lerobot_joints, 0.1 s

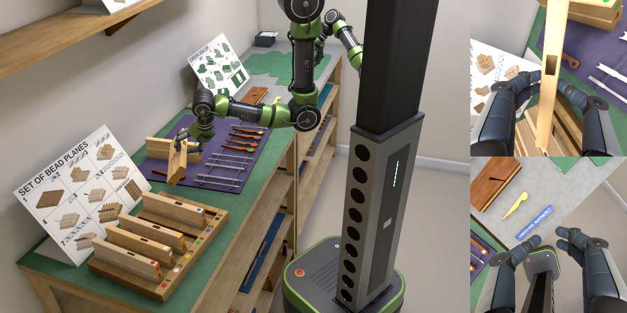R joints 18 -1 120 43 -101 91, 503 -270 219, 34 -6 -94, -18 -98 0, 22, tips 0 -20 146, 12 19 147, -12 19 147. L joints 59 -8 118 14 -108 -5, 352 540 172, 58 41 -70, -36 -65 -67, 19, tips 0 19 144, 12 -17 146, -12 -17 146. Torso joints 830. Base. Camera -811 1113 972, 69 -47 -55, -61 -79 -8
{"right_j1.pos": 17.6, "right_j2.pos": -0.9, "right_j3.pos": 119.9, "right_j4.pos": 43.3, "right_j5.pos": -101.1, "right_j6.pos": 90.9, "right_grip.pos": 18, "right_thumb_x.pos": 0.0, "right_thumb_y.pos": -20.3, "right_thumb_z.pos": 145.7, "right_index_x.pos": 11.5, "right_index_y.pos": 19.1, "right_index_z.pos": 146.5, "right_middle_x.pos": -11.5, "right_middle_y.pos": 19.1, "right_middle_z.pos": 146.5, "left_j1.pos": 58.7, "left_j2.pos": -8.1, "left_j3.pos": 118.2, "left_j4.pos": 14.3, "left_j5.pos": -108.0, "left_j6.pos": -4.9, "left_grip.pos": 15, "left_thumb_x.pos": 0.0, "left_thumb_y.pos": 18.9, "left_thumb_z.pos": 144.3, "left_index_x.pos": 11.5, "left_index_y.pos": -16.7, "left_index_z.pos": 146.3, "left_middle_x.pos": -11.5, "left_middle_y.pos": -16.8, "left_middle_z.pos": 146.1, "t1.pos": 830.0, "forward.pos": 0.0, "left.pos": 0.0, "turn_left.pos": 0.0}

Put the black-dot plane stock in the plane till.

{"right_j1.pos": 17.6, "right_j2.pos": -0.9, "right_j3.pos": 119.9, "right_j4.pos": 43.3, "right_j5.pos": -101.1, "right_j6.pos": 90.9, "right_grip.pos": 18, "right_thumb_x.pos": 0.0, "right_thumb_y.pos": -19.9, "right_thumb_z.pos": 145.8, "right_index_x.pos": 11.5, "right_index_y.pos": 18.8, "right_index_z.pos": 146.5, "right_middle_x.pos": -11.5, "right_middle_y.pos": 18.8, "right_middle_z.pos": 146.5, "left_j1.pos": 66.3, "left_j2.pos": -6.7, "left_j3.pos": 115.0, "left_j4.pos": 9.8, "left_j5.pos": -108.6, "left_j6.pos": -35.6, "left_grip.pos": 3, "left_thumb_x.pos": 0.0, "left_thumb_y.pos": -1.7, "left_thumb_z.pos": 135.5, "left_index_x.pos": 11.5, "left_index_y.pos": 0.5, "left_index_z.pos": 139.5, "left_middle_x.pos": -11.5, "left_middle_y.pos": -0.8, "left_middle_z.pos": 139.6, "t1.pos": 830.2, "forward.pos": 0.0, "left.pos": 0.0, "turn_left.pos": 0.0}
